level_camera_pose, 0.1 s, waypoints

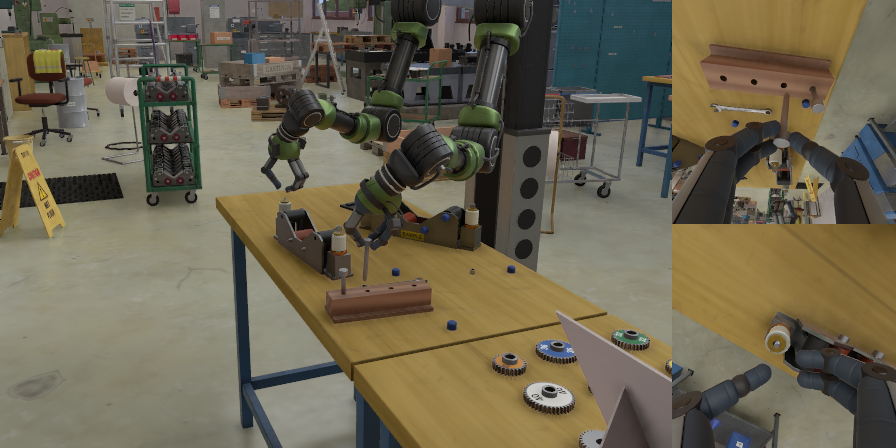R -138 453 1724, -1 100 2, 86 2 -52, 23, tips 0 -21 129, 12 20 131, -12 20 131. L 62 436 1264, -15 89 43, -95 -2 -30, 9, tips 0 13 145, 12 -12 147, -12 -14 146. Base. Camera 595, 0 30 95, 100 0 0
R465613681499600502586502448023t500500500i500500500m500500500 L516609566485589543405498470009t500500500i500500500m500500500 B500500500

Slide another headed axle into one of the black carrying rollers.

R468598661494600497590504456023i500499500m500499500 L514608567487598515403490480000t500487495i500511495m500512495
